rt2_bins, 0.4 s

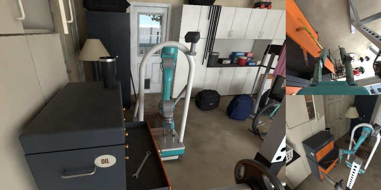R 935 -177 879, 29 3 -96, 29 95 12, 40. Camera 1651 -492 1540, -90 17 -40, 17 98 2

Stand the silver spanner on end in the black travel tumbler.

0 119 57 131 129 135 103 149
